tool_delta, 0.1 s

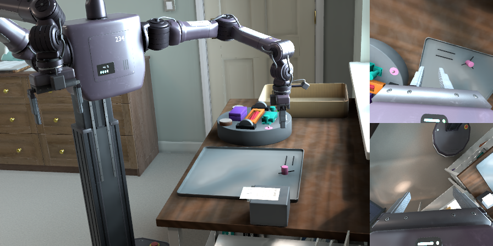R -379 378 1243, 0 100 0, 81 0 59, 110. L 323 640 1737, 0 100 0, -10 0 -99, 37. Base. Camera 778, -3 33 94, 100 9 0

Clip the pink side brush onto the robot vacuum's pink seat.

R500500500 L497552499500500500500 B500500500
